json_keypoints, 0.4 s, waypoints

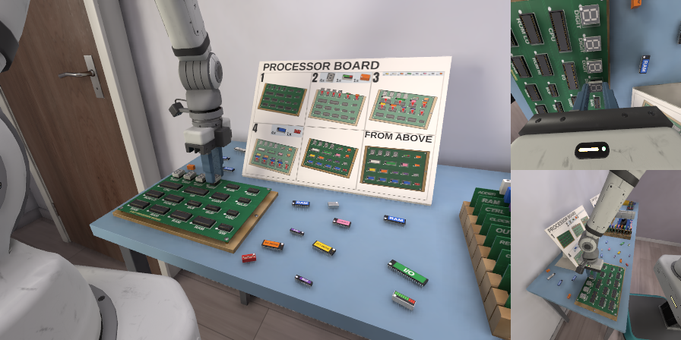R 520 -3 44, 0 0 -100, 97 -25 0, 24. Base. Camera -12 -221 324, 88 20 -44, 19 -98 -6
{"arm": {"points": [519.5, -3.1, 164.0, 498.3, 3.1, 44.1, 540.9, -8.1, 44.0]}, "base": [0.0, 0.0, 0.000]}

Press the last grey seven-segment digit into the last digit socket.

{"arm": {"points": [520.6, -0.8, 158.6, 510.9, 2.3, 38.6, 530.4, -2.8, 38.6]}}
